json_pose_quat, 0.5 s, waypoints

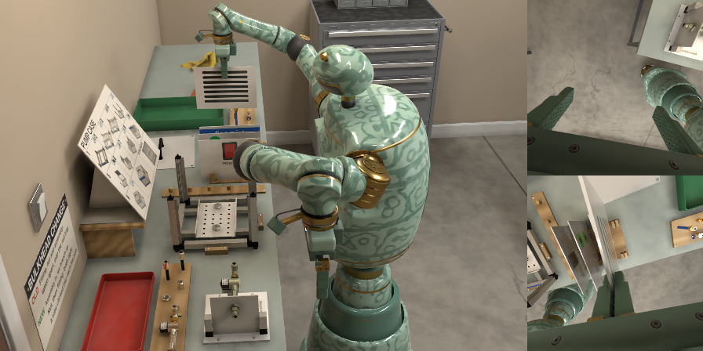R 418 -545 353, 1 -2 -100, -7 -100 2, 3. L 228 578 386, 0 0 -100, 0 -100 0, 110. Base. Camera 361 1513 1187, -3 -85 -52, -100 5 -3
{"right": {"position": [0.418, -0.545, 0.353], "rotation": [0.012, 0.999, -0.036, 0.004], "gripper": 0.003}, "left": {"position": [0.228, 0.578, 0.386], "rotation": [0.000, -1.000, 0.000, 0.002], "gripper": 0.110}, "base": [0.000, 0.000, 0.000]}

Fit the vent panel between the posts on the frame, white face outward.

{"right": {"position": [0.478, -0.387, 0.370], "rotation": [0.005, 0.949, -0.316, 0.002], "gripper": 0.000}, "left": {"position": [0.228, 0.579, 0.386]}}
